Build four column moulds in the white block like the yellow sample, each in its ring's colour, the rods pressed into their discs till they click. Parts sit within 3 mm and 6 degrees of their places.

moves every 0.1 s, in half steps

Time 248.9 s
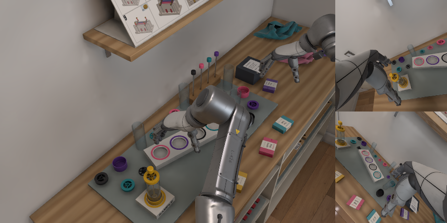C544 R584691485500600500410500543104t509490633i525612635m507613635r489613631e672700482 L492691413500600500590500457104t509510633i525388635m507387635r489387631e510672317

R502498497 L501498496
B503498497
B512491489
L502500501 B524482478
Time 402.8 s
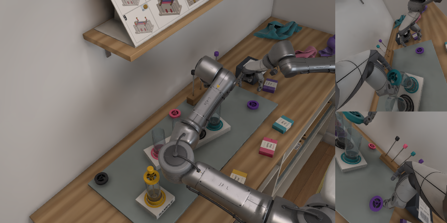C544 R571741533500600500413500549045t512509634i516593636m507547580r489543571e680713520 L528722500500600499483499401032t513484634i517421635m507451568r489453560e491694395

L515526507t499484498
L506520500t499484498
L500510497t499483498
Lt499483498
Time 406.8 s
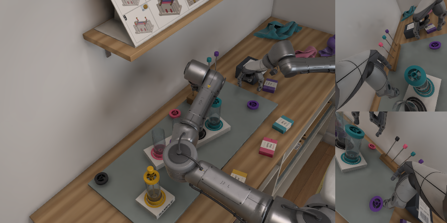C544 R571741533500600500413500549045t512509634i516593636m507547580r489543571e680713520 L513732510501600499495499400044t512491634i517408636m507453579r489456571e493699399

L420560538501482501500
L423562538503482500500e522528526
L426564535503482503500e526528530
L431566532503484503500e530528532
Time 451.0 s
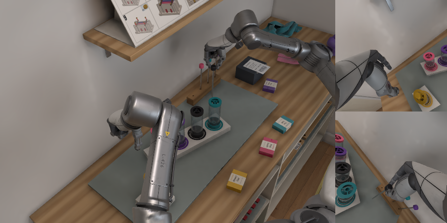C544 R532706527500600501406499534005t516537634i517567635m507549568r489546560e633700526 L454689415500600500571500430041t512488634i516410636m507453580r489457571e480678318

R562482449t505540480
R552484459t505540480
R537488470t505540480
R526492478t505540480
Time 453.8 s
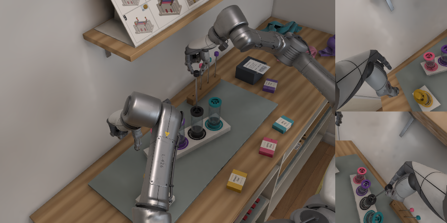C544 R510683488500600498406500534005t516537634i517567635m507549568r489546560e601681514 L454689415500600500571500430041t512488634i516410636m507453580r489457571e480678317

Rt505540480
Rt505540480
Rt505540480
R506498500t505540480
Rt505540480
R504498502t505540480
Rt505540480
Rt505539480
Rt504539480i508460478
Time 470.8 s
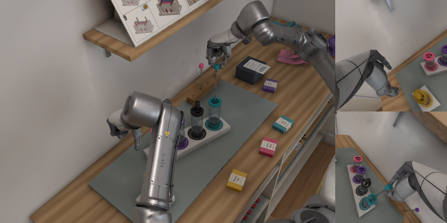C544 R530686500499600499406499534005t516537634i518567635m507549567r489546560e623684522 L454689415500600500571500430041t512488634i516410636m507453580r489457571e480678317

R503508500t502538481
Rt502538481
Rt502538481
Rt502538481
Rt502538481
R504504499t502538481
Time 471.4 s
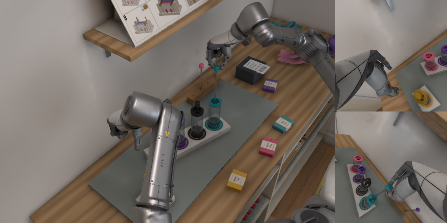C544 R530687500499600499406499534005t516537634i518567635m507549567r489546560e623685523 L454689415500600500571500430041t512488634i516410636m507453580r489457571e480678317

R504522499t502538481
R503540500t502538481
R503554500t502538481
R503564500t502538481
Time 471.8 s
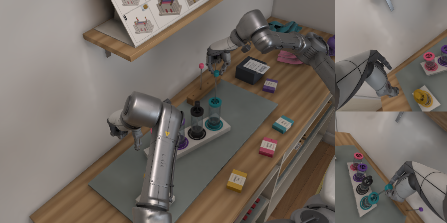C544 R530695500499600499406499534005t516537634i518567635m507549567r489546560e625690524 L454689415500600500571500430041t512488634i516410636m507453580r489457571e480678317

R503570500t503538481
R504568499t503538481
R503560497t503538481
R501548499t503538481
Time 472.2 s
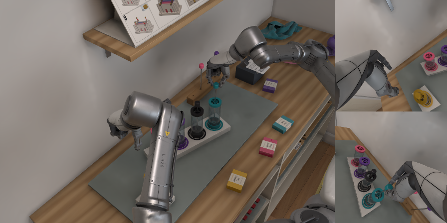C544 R530709500499600499406499534005t516537634i518567635m507549567r489546560e628699525 L454689415500600500571500430041t512488634i516410636m507453580r489457571e480678317

R501536499t503538481e508520503
R503528500t503538481
R504520499t503538481
R503516497t503538481
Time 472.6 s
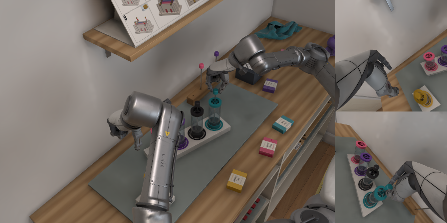C544 R530716500499600499406499534005t516537634i518567635m507549567r489546560e630702526 L454689415500600500571500430041t512488634i516410636m507453580r489457571e480678317

R501514499t503537481
R501514499t503537481
R503514500t503537481
R503516500t503537481
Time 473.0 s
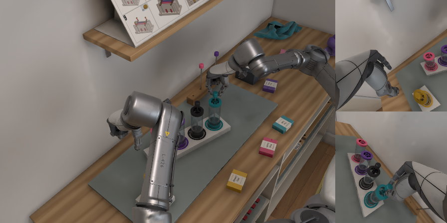C544 R530720500499600499406499534005t516537633i518567635m507549567r489546560e630704526 L454689415500600500571500430041t512488634i516410636m507453580r489457571e480678317

R503514500t503537481
R501518499t503537482
R501524499t503537482
R503528500t503537482
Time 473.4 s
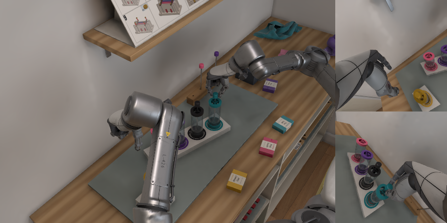C544 R530721500498600500406498534005t516537633i518567635m507549567r489546560e630705526 L454689415500600500571500430041t512488634i516410636m507453580r489457571e480678317

Rt505538481i507462480
Rt505538481
Rt505537481
Rt505537481
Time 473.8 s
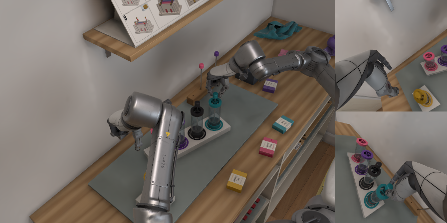C544 R530721500497600500406498534004t516537633i517567635m507549567r489546560e631706526 L454689415500600500571500430041t512488634i516410636m507453580r489457571e480678318

R501518501t502522492i504477492
R501504501t500502500i500497500
R503496500t500499500i501500500
R503496500i500500499
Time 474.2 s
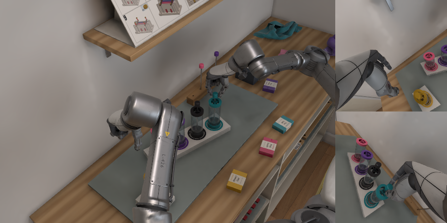C544 R530721500499600499406499534007t516535634i517569636m507549567r489546560e630705526 L454689415500600500571500430041t512488634i516410636m507453580r489457571e480678318

Rt500500499i500500499
Ri500501500
R504488499t499497500i500504500
R503472500t498490500i500509500m500499505r500498505
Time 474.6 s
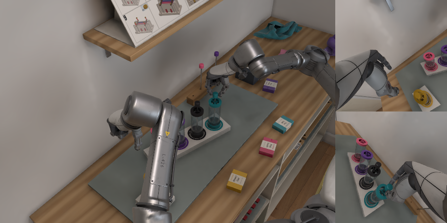C544 R530720500499600499406499534010t516534633i517571635m507549567r489546560e630704526 L454689415500600500571500430041t512488634i516410636m507453580r489457571e480678317

R504462513t498490501m500498508
R508468543i500504501m500499509r500500507
R510476571t500498501i500499501m500500506r500499506
R514484592i500498500m500500505r500499505
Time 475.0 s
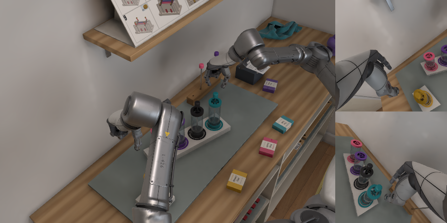C544 R531713509499600499406499534022t514524634i516578636m507547577r489545568e633701526 L454689415500600500571500430041t512488634i516410636m507453580r489457571e480678317

R516486601500500500500m500500502r500499503
R516488604m500500502r500500502
R515488602
R515490602503500500500
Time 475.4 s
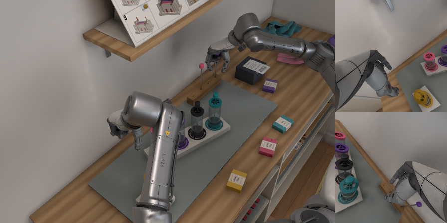C544 R533711531499600498406500534021t514525634i517577635m507547580r489544571e638700526 L454689415500600500571500430041t512488634i516410636m507453580r489457571e480678317

R515490602
R513492604
R513496604
R513498601
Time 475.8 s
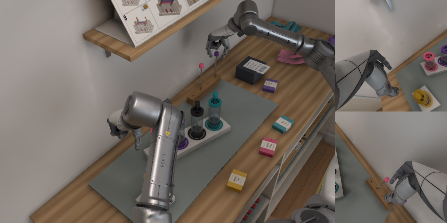C544 R536710554500600499406500533021t514525634i517577635m507547580r489544571e637698526 L454689415500600500571500430041t512488634i516410636m507453580r489457571e480678317

R513502598
R512510591
R510518577504500499500
R509526558
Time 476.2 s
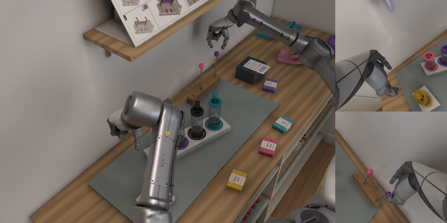C544 R538712574500600499406500533021t514525634i517577635m507547580r489544571e631697526 L454689416500600500571500430041t512488634i516410636m507453580r489457571e480678317

R505530537
R504528516
R503520503e496504501
R501510499
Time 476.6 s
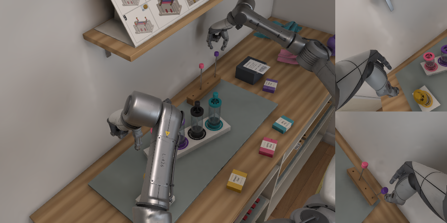C544 R539718580500600500406500533021t514525634i517577635m507547580r489544571e631699526 L454689416500600500571500430041t512488634i516410636m507453580r489457571e480678317

hold
hold
hold
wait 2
R500498494
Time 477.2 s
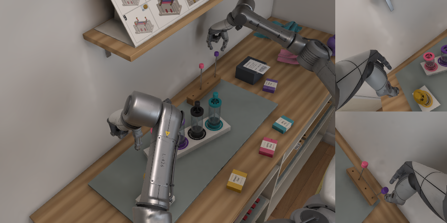C544 R539719580500600500406500533021t514525634i517577635m507547580r489544571e631699526 L454689416500600500571500430041t512488634i516410636m507453580r489457571e480678317

hold
hold
hold
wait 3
R501510499t501504500i500497500
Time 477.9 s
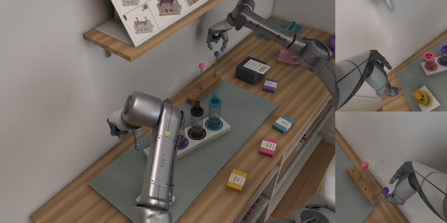C544 R539719579500600500406500533021t514525634i517577635m507547580r489544571e631699526 L454689416500600500571500430041t512488634i516410636m507453580r489457571e480678317

R501522499t501506500i500496500
R503526497i500496500
R503522497t501505500i500496500
R503514497t501504500i500496500
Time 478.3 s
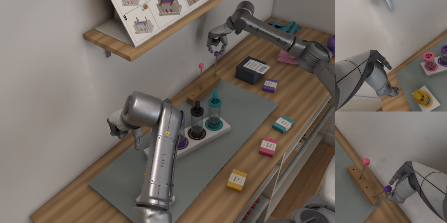C544 R539724579500600500406500534013t515531634i517572635m507547580r489544571e632702526 L454689416500600500571500430041t512488634i516410636m507453580r489457571e480678317

R501504499t501504500i500496500
R501500499t501504500i500496500
Rt501504500i500495500
Rt501507498i501493498
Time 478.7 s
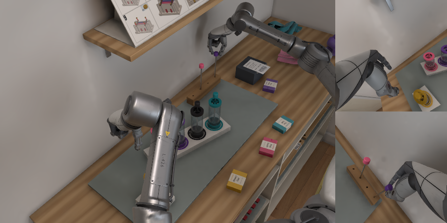C544 R539725579500600500406500533007t516534635i517569636m507547580r489544571e632702526 L454689415500600500571500430041t512488634i516410636m507453580r489457571e480678317

Rt502522491i503478491m500500497r500500497
Rt504536483i506466483
R503496497t505539481i508463481m500500496r500500497
R502482496t505539481m500500497r500500497
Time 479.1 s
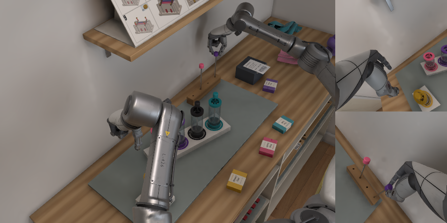C544 R539725579500600500406500533004t516536634i517567635m507547577r489544568e632702526 L454689416500600500571500430041t512488634i516410636m507453580r489457571e480678317

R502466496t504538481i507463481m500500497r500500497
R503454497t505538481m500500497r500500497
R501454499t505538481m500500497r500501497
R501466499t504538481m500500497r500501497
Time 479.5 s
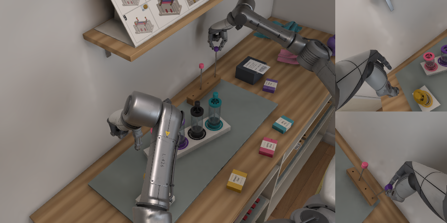C544 R539717579500600500406500534004t516537634i517567635m507548573r489544564e630698526 L454689415500600500571500430041t512488634i516410636m507453580r489457571e480678317

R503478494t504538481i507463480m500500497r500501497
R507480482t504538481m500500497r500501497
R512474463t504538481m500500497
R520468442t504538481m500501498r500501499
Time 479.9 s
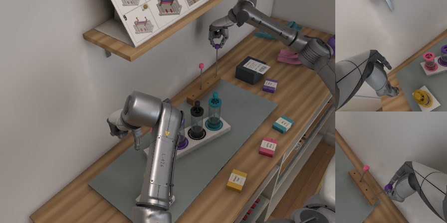C544 R540712576500600501406500534000t518546631i519556631m507548569r489546561e633697526 L454689416500600500571500430041t512488634i516410636m507453580r489457571e480678317

R523464426t503529484i505474485
R526462414t503529484
R527462410t499492504i498511504m499499512r500497511e542488501
R520476440t499495504i498507504e523488500
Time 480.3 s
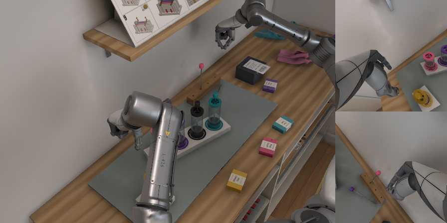C544 R545704559500600501406499534000t518546631i518557632m507548571r489545563e644695526 L454689415500600500571500430041t512488634i516410636m507453580r489457571e480678317

Rt499497503i498505503e503494500
Rt500502501i500499501
R500500500497500500500t501504500i501495500
hold
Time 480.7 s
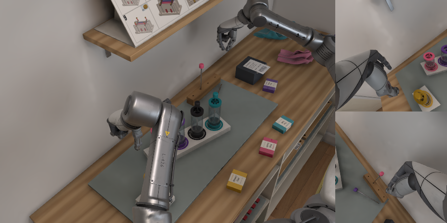C544 R546704556500600500406500534000t517544634i517561636m507547580r489543571e645694526 L454689416500600500571500430041t512488634i516410636m507453580r489457571e480678317

R503496497i500495500
Rt501505499i501493499 L503498497
Rt502521491i503479491m500500498r500501498
Rt503525489i505476488m500500496r500500497
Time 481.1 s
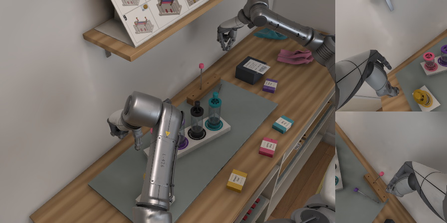C544 R546703556500600500406500534000t518546634i521557636m507547580r489543571e645694526 L454689415500600500571500430041t512488634i516410636m507453580r489457571e480678317

Rt501515494i499485493r500500497
Rt501504498i495496498m500500497r500500497
R502502496t500502499i500498499m500500497
R497516489504500499500t499496500i500504501m500500499r501500500
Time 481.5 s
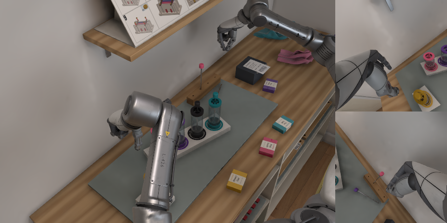C544 R546704556500600500406500534000t518545634i518558636m507547575r489544567e645694526 L454689416500600500571500430041t512488634i516410636m507453580r489457571e480678317

R492530483510500496500t498485500i499514501m500500503r500500503
R486546474514500495500t496479500i498519500m500500506r500500504
R482562467517500495500i498516500m500500502
R480576461520498495500m500500502
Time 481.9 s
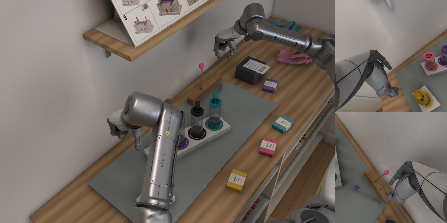C544 R543714551503599510406500534018t515527634i517575636m507547579r489544571e645699527 L454689416500600500571500430041t512488634i516410636m507453580r489457571e480678317

R478584457523498492500r500500501
R477586456523498492500
R477586456523498492500
R478588457523498492500
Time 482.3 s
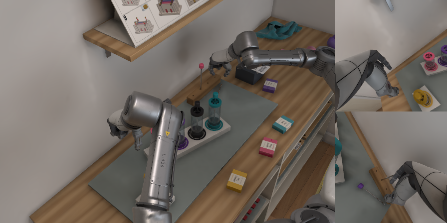C544 R538732543509596527405500533023t514524634i516578636m507547580r489544571e643708527 L454689416500600500571500430041t512488634i516410636m507453580r489457571e480678317

R478588460523500492500t500501500
R481580463521500493500
R484572466519498493500
R488560473516498493500e473532492
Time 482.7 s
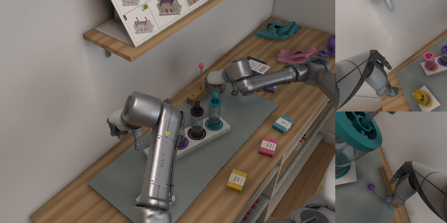C544 R533750536514590541405500532022t514524634i516578636m507547580r489544571e636719525 L454689416500600500571500430041t512488634i516410636m507453580r489457571e480678317

R492550480513500496500
R495536489509500497500
R499526496
R501512499
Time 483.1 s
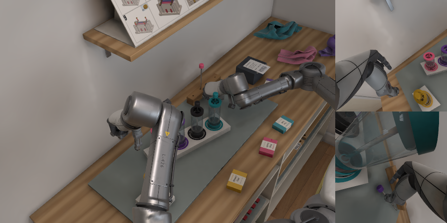C544 R532759534516587547405500532022t514525634i516578636m507547580r489544571e634724524 L454689415500600500571500430041t512488634i516410636m507453580r489457571e480678317

R501504499
hold
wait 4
R503498500
hold
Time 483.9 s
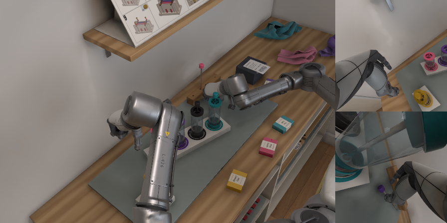C544 R532759534516587547405500532022t514525634i516578636m507547580r489544571e634724524 L454689415500600500571500430041t512488634i516410636m507453580r489457571e480678317

R503498500
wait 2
R501502501500504500500
R500506503501506501500
R500520500
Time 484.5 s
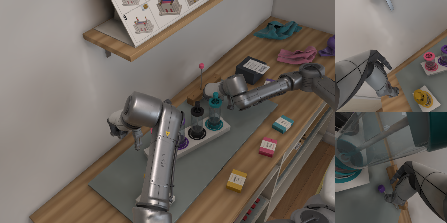C544 R532760534517587547406500534022t514525634i516578636m507547580r489544571e633725523 L454689415500600500571500430041t512488634i516410636m507453580r489457571e480678317

R501532499
R503532500
R503522500
hold
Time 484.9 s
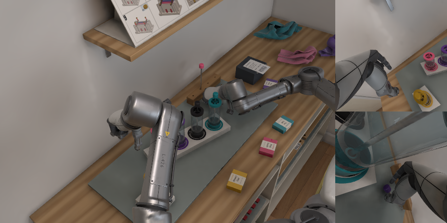C544 R532766534517587547406499534022t514525634i516578636m507547580r489544571e633729523 L454689416500600500571500430041t512488634i516410636m507453580r489457571e480678317

R501502499
hold
hold
R501502499t500502500i500496500
R501504499t501505500i500493500
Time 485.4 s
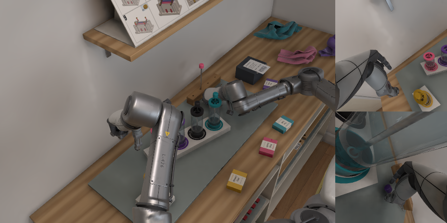C544 R532767534517587547406499534021t514525634i516578636m507547580r489544571e633729522 L454689415500600500571500430041t512488634i516410636m507453580r489457571e480678317

Ri500493499
Rt500504500i500493499
Rt500504500i500494500
hold
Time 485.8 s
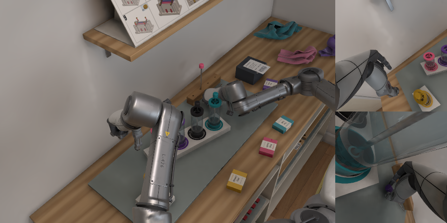C544 R532768534517587547406499534011t515530634i516569636m507547580r489544571e633729522 L454689415500600500571500430041t512488634i516410636m507453580r489457571e480678317

Rt501504500i501496500
Rt500501500i500498500
Rt503514496i503484494m500500499r500500498
Rt506529489i506469486m500500496r500500497
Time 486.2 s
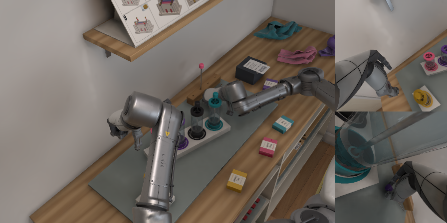C544 R532768534517587547406499534007t516533634i517565636m507547579r489544570e633729522 L454689415500600500571500430041t512488634i516410636m507453580r489457571e480678317

Rt508539481i508460477r500500497
Ri508462479m500500497r500500497
R501490499t505539481i508461478m500500497r500500497
R501482499t504538481m500500497r500500497
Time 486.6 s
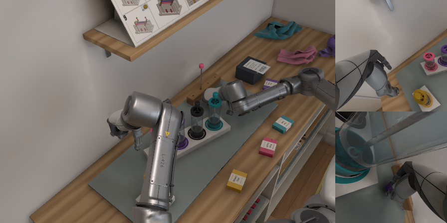C544 R532767534517587547406499534006t516534634i517565635m507548575r489544566e633729522 L454689416500600500571500430041t512488634i516410636m507453580r489457571e480678317

R503470500t504538482m500500497r500501497
R503462500501502499500t505538482i508460478m500500497r500501497
R503456500t505538482m500500497r500501497
R501454499500500500500t505538482m500500497r500501497e491470505
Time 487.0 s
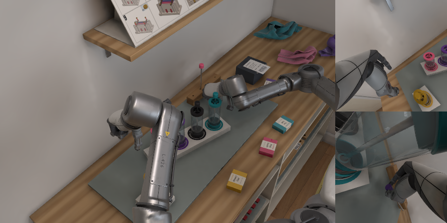C544 R532759534517586548406500535006t516534634i517565635m507548571r489545563e632725523 L454689415500600500571500430041t512488634i516410636m507453580r489457571e480678317

R501460499t505538482m500500497
R501470499t504538482m500501497r500501498
R501484499t504538482r500501499
Rt504538482
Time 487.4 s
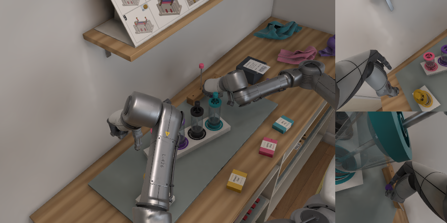C544 R532754534517586547406500535006t516534634i517565635m507549568r489546560e632721524 L454689415500600500571500430041t512488634i516410636m507453580r489457571e480678317

Rt504538482
Rt504538482
R504496499t504538482
R504478496493500501500t504538482
R507458490486498503500t504538482
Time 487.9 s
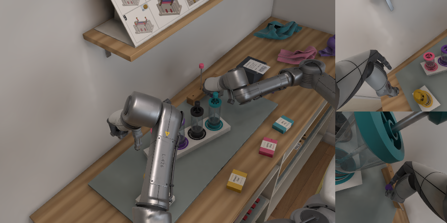C544 R532751533517588544406500534006t516534634i517565635m507549568r489546560e632720524 L454689416500600500571500430041t512488634i516410636m507453580r489457571e480678317

R516440479480496505500t504538482
R525430465473496506500t504538482
R532426447469496508500t504538482
R538428433466496508500t504538482
